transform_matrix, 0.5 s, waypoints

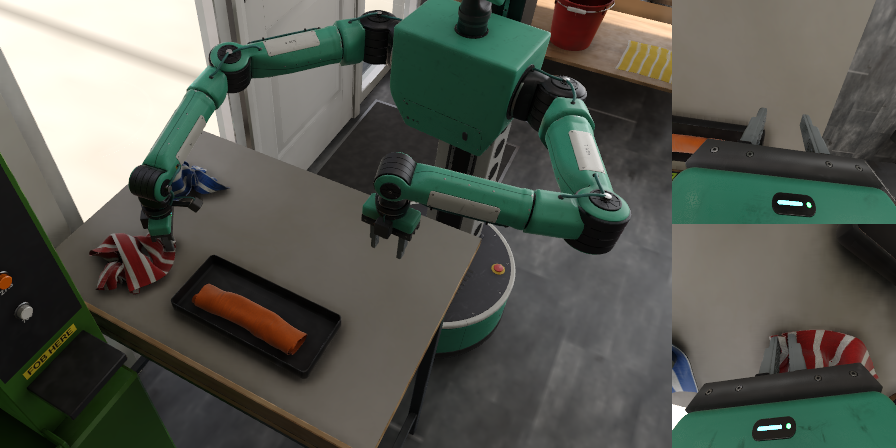R 767 -388 814, 0 -1 -100, 71 71 0, 13. L 562 111 960, 0 0 -100, -11 99 0, 50. Base. Camera 1279 500 1941, -54 -39 -75, -59 81 0
right matrix: -0.707 0.708 0.000 0.767 0.708 0.707 -0.007 -0.388 -0.005 -0.005 -1.000 0.814; gripper: 0.013
left matrix: -0.994 -0.109 -0.001 0.562 -0.109 0.994 -0.003 0.111 0.002 -0.003 -1.000 0.960; gripper: 0.050
base: 0.000 0.000 0.000

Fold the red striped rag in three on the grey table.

right matrix: -0.706 0.708 -0.007 0.768 0.708 0.706 -0.010 -0.387 -0.002 -0.012 -1.000 0.811; gripper: 0.006
left matrix: -0.994 -0.109 -0.002 0.563 -0.109 0.994 -0.003 0.111 0.002 -0.003 -1.000 0.960
